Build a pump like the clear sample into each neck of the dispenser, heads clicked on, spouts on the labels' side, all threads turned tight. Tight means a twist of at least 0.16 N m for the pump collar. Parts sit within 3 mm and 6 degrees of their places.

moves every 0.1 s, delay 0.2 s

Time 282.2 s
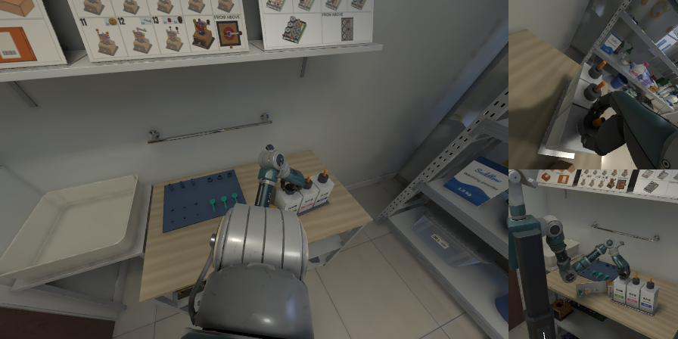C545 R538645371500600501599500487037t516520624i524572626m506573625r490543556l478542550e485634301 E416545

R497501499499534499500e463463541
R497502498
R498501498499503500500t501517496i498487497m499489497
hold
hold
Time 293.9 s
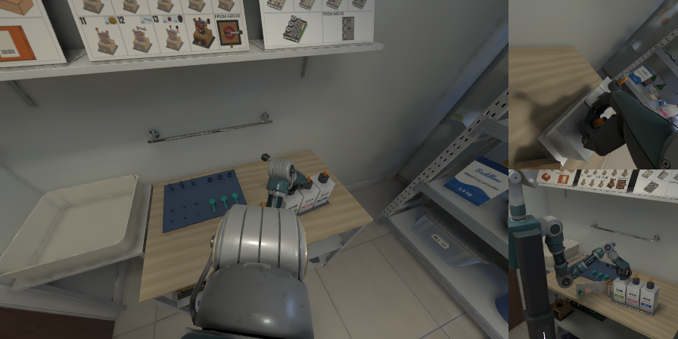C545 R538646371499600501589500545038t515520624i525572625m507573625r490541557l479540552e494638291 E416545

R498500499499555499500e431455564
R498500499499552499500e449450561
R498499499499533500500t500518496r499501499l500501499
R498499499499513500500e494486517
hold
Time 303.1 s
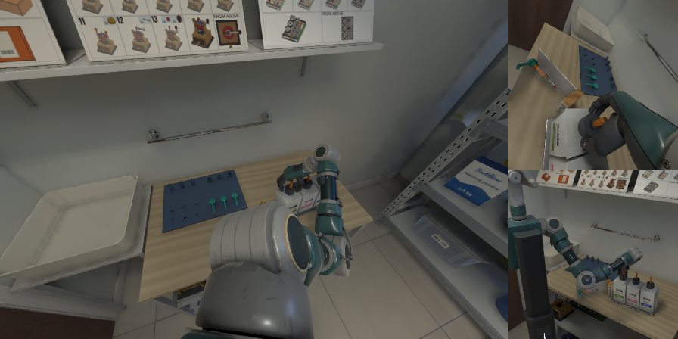C545 R536647370500600500400500509048t515515624i524578626m506579626r490540566l479539560e551619294 E416545

hold
Rt500503500i500496500m500496500e504497500
R500499499500501500500t500505500i500494500m500494500e507495499
R500500499500502500500i500494500m500494500e507494498
R499499499500505500500t500499500i500494500m500494500e505496496
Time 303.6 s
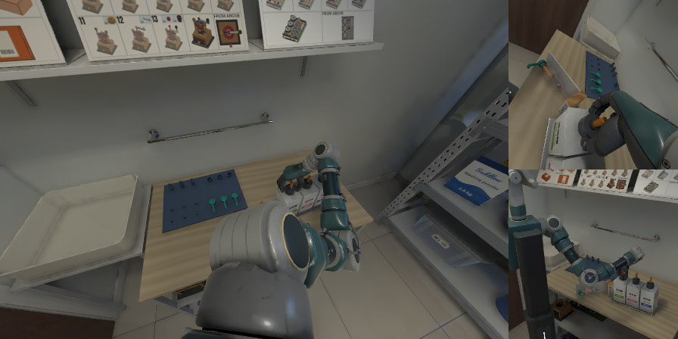C545 R536647370500600500400500507043t515517624i524575626m506575626r490540566l479539560e553617294 E416545

R499500499500522499500t500500499i500498500m500498499
R500500499500541499500t500508499i499496499m500496498r500500499l500500499
R500500499501552499500t501517497i499494498m500494497r500500497l500500497e472529467
R501500499501555500500t502520496i498491497m500491497l501500497
R500501499500556500500t502518497i498490498m500490497r500500497e461527474
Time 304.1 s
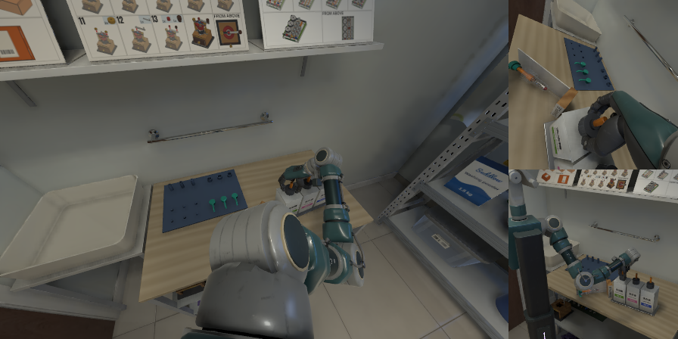C545 R536647370500600499416500554038t514519624i524572626m506573625r490540565l479539558e549623283 E416545

R500501500500556499500i498489498m499489497r500500497l501501498
R500501499500556499500l500500498e454523489
R501501499500556499500r500500497l500500498
R501501499499556499500l500500498e445518507
R501501499499555498500t501518496r500501497l500501498
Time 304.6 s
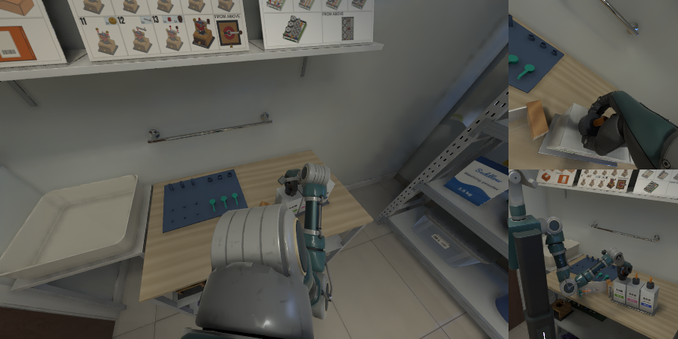C545 R537647371499600500500500600037t515520624i524572625m506572625r490540560l479539555e527636274 E416545

R500501499499556498500
R501501499499556498500
R501501499499556498500m500491498r499501499l500501498
R500500499499556498500
R500500499499556499500e443483550
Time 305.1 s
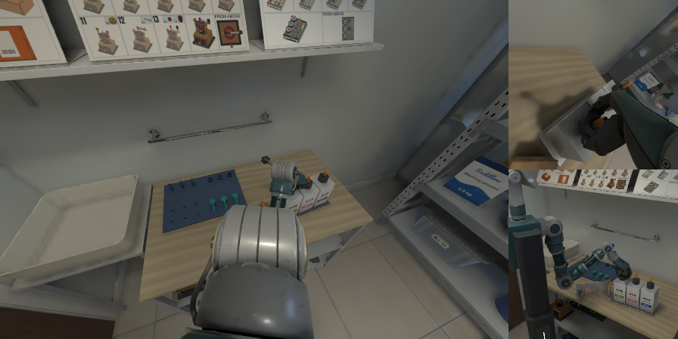C545 R538647371499600501584500554037t516519624i524571625m506571625r490541557l479541552e499639287 E416545

R500500500499555499500t500519496i499490498r500501499e433471558
R500500500499555499500e436458563
R499500500499551499500e451451562
R499500500499533499500e473464541
R500500500499513500500
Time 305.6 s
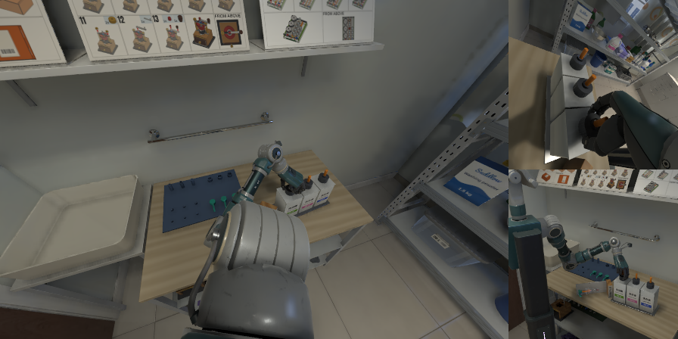C545 R539647371500600501591500459037t514519624i524571625m506572626r490542556l478541551e470623314 E416545

R500500499
hold
Rt502514498i499492499m500492498r500501500
R500500500500499500500t501505499i500497499m500497499
R500500500500498500500t500499500i500501500m500501500r500499500
Rt500499500m500501500r500499500
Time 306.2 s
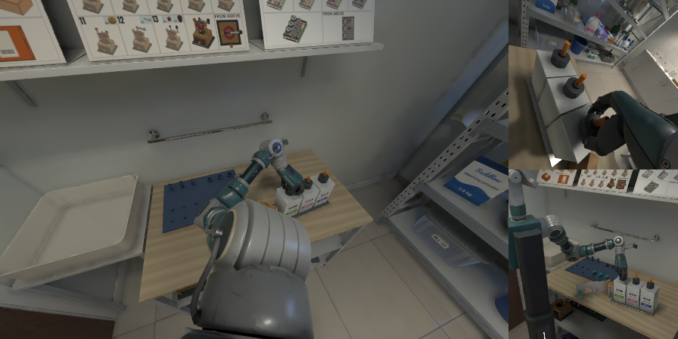C545 R538647371500600500586500449038t514519624i524572626m506573626r490542556l478541551e467619318 E416545

R500500499500495500500t500498500i500501500m500502500
R500500499500478501500t500497500i500502500m500502500
R500500499500459501500t500496500i500506500m500505500r500500501l500499501
R499500498501449501500t500498500i499505500m500504499r500498503l501498503e506525459
R500500497501445501500t501500500m501502499r500499506l500499505
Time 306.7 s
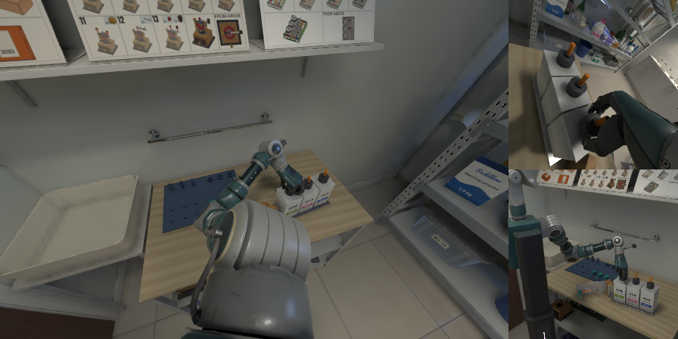C545 R538648371499600499595500469044t514516624i525575626m506576626r490542556l478541551e467624311 E416545

R501500498501444501500i500500499l500499503e524525461
R501500499501444500500i500499500m500499500r500500503l500500502
R501500499501445501500m500499500r500500502l501500502
R500499499501444501500r500500502e552517474
R501499498501444501500r500500502l500500502
